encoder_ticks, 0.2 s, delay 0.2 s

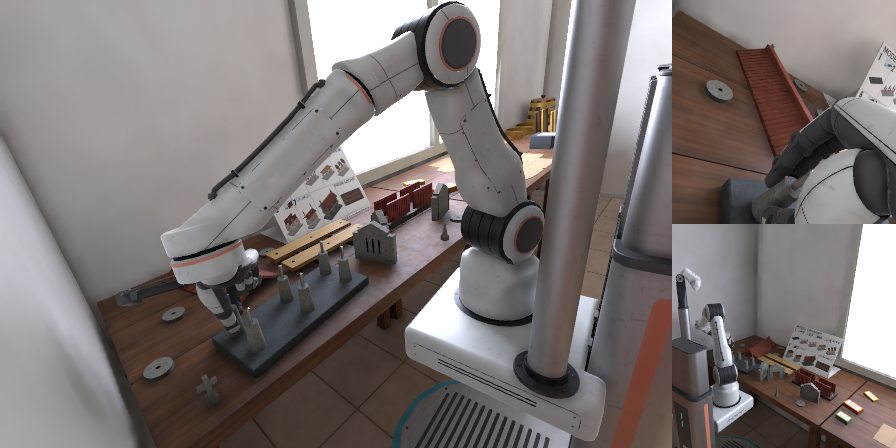R joints -65 20 103 -75 86 93, 440 404 868, 15 -11 -98, 85 -49 18, 18, tips 21 44 176, 34 82 178, 9 84 177, -14 61 79, -31 60 72. Torso joints 387. Base. Camera -101 631 1255, 64 -67 -38, -75 -65 -13
1304,2280,3221,1193,3023,3107,18,21,44,176,34,82,178,9,84,177,-14,61,79,-31,60,72,387,0,0,2048

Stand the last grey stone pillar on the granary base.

1303,2286,3222,1193,3018,3115,3,23,68,169,32,70,174,9,74,173,-14,61,80,-31,60,72,387,0,0,2048
